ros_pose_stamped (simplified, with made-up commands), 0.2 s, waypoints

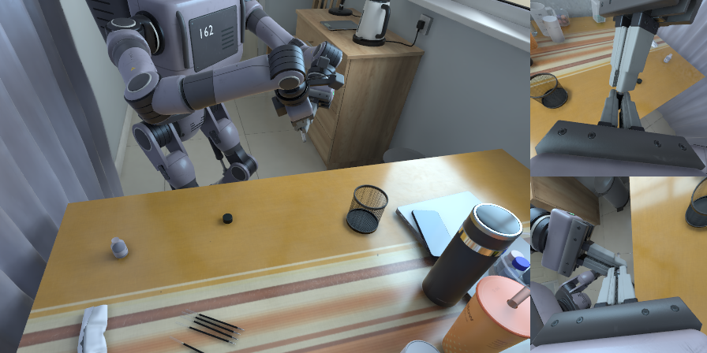R 542 -178 233, -7 57 -82, 71 -55 -44, 7. L 539 -158 204, 12 -81 -57, -99 -15 1, 10. Camera 811 -779 624, -39 64 -66, 84 54 3
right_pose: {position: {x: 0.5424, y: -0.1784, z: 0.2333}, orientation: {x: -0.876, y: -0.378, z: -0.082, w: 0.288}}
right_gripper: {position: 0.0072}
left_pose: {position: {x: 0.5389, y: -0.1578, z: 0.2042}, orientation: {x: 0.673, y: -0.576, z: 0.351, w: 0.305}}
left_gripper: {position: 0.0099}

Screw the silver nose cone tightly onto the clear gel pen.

right_pose: {position: {x: 0.5425, y: -0.1781, z: 0.2330}, orientation: {x: -0.933, y: -0.199, z: -0.025, w: 0.299}}
right_gripper: {position: 0.0000}
left_pose: {position: {x: 0.5388, y: -0.1578, z: 0.2037}, orientation: {x: 0.675, y: -0.572, z: 0.350, w: 0.306}}
left_gripper: {position: 0.0002}
